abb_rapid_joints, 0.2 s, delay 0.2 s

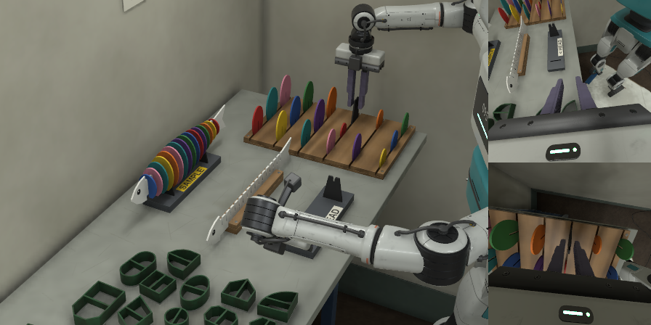R joints 94 94 -98 93 -91 86 -67, 348 -578 926, 0 0 -100, -91 41 0, 20. L joints 87 39 -87 60 133 -92 -93, 516 170 1012, -29 -65 -71, -91 40 0, 30. Torso joints 384. Base. Camera 563 1424 2007, 4 -84 -54, -100 -5 0
T_ROB_R: MoveAbsJ [93.6,93.6,-97.7,92.5,-90.6,86.1,-66.8], vmax, fine, tool0;
T_ROB_R: g_MoveTo 20.3;
T_ROB_L: MoveAbsJ [87.0,39.4,-87.1,59.8,132.6,-92.3,-92.7], vmax, fine, tool0;
T_ROB_L: g_MoveTo 30.1;
Set_torso [384.4];
Set_base [0.0,0.0,0.0];

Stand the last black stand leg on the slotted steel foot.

T_ROB_R: MoveAbsJ [93.5,93.6,-97.7,92.5,-90.6,86.0,-66.8], vmax, fine, tool0;
T_ROB_R: g_MoveTo 0.3;
Set_base [-0.1,0.0,0.0];
